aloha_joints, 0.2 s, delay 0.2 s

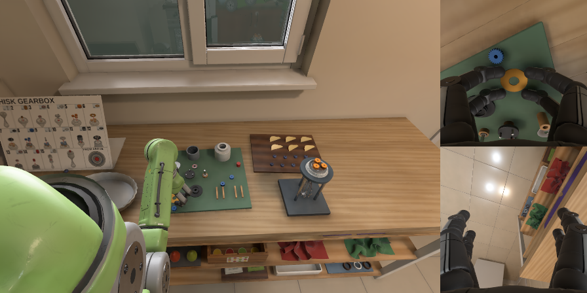R joints 30 1 96 20 108 161 28, 473 -426 185, 0 0 -100, 64 77 0, 126, tips 18 -74 147, 18 74 147, -18 74 147, -18 -74 147. L joints 31 -37 84 58 48 -132 -67, 383 377 7, 0 0 -100, -10 100 0, 24, tips 18 21 130, 18 -19 131, -18 -19 131, -18 20 131. Torso joints 694. Base. Head 28 46. Camera 104 37 702, 61 33 -72, 47 -88 0
[0.539, -0.646, 1.465, 1.006, 0.844, -2.300, -1.169, 0.19, 0.018, 0.021, 0.130, 0.018, -0.019, 0.131, -0.018, -0.019, 0.131, -0.018, 0.020, 0.131, 0.527, 0.017, 1.678, 0.356, 1.889, 2.816, 0.487, 1.00, 0.018, -0.074, 0.147, 0.018, 0.074, 0.147, -0.018, 0.074, 0.147, -0.018, -0.074, 0.147, 0.694, 0.000, 0.000, 0.000, 0.489, 0.799]

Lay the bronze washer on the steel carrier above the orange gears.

[0.436, -0.645, 1.517, 1.029, 0.941, -2.440, -1.034, 0.07, 0.019, 0.019, 0.129, 0.018, -0.014, 0.129, -0.018, -0.013, 0.128, -0.018, 0.014, 0.129, 0.527, 0.019, 1.678, 0.354, 1.888, 2.816, 0.486, 1.00, 0.018, -0.074, 0.147, 0.018, 0.074, 0.147, -0.018, 0.074, 0.147, -0.018, -0.074, 0.147, 0.693, 0.000, 0.000, 0.000, 0.489, 0.799]
